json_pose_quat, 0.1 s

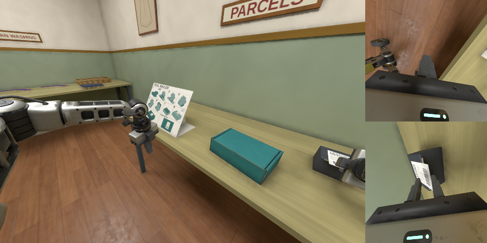R 631 -407 91, 77 -34 -53, -49 22 -85, 26. L 473 326 69, 10 -2 -99, 97 -24 10, 0. Base. Camera 126 33 436, 83 32 -46, 36 -93 0
{"right": {"position": [0.631, -0.407, 0.091], "rotation": [0.264, -0.477, 0.734, -0.404], "gripper": 0.026}, "left": {"position": [0.473, 0.326, 0.069], "rotation": [0.040, 0.786, 0.616, 0.032], "gripper": 0.000}, "base": [0.000, 0.000, 0.000]}

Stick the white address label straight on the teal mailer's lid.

{"right": {"position": [0.632, -0.407, 0.093], "rotation": [0.266, -0.476, 0.734, -0.404]}}
